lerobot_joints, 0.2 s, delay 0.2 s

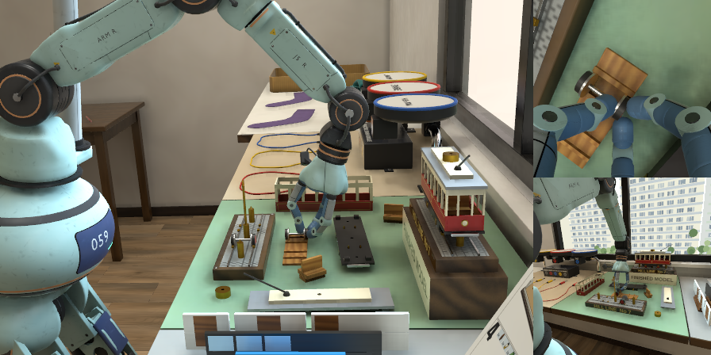R joints -8 49 82 -1 60 2, 479 76 29, -32 -4 -95, 94 12 -32, 10, tips 0 -13 147, 10 7 146, -11 7 146. Torso joints 282. Base. Camera 654 -997 478, -22 93 -30, 98 21 -6
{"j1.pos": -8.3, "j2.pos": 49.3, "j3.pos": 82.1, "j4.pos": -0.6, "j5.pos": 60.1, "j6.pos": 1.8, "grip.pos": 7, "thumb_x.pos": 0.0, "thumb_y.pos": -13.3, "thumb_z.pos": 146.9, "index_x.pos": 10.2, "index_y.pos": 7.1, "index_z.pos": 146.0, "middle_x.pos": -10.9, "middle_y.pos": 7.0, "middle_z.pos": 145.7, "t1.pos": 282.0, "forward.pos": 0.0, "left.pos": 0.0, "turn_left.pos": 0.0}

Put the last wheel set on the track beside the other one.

{"j1.pos": -8.3, "j2.pos": 47.1, "j3.pos": 82.7, "j4.pos": -0.6, "j5.pos": 61.5, "j6.pos": 1.8, "grip.pos": 0, "thumb_x.pos": 0.0, "thumb_y.pos": -3.9, "thumb_z.pos": 142.5, "index_x.pos": 2.3, "index_y.pos": 0.5, "index_z.pos": 140.7, "middle_x.pos": -2.9, "middle_y.pos": 1.1, "middle_z.pos": 140.8, "t1.pos": 282.0, "forward.pos": 0.0, "left.pos": 0.0, "turn_left.pos": 0.0}
